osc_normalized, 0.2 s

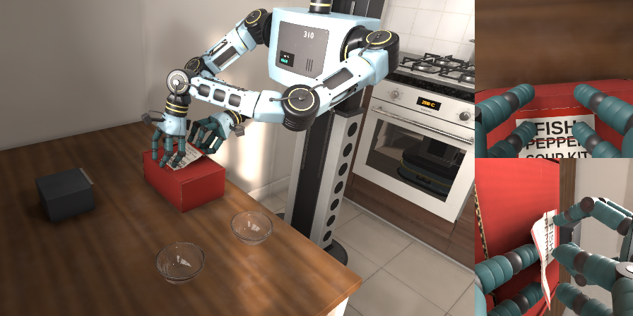R 460 -49 133, 92 3 -38, 38 1 93, 11, tips 18 -19 128, 19 8 126, -19 9 126, -19 -16 128. L 562 -46 116, 28 -1 -96, -6 -100 -1, 31, tips 19 24 131, 19 -23 131, -19 -23 131, -19 24 131. Base. Camera 949 720 588, -57 -67 -48, -78 62 6

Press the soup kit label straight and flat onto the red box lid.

[-0.026, 0.001, -0.001, 0.000, 0.000, 0.000, 0.79, 0.000, 0.000, 0.000, 0.000, 0.000, 0.000, 0.000, 0.000, 0.000, 0.000, 0.000, 0.000, 0.000, 0.000, 0.000, 0.000, 0.000, 0.000, 0.44, 0.000, 0.000, 0.000, 0.000, 0.000, 0.000, 0.000, 0.000, 0.000, 0.000, 0.000, 0.000, 0.000, 0.000, 0.000]
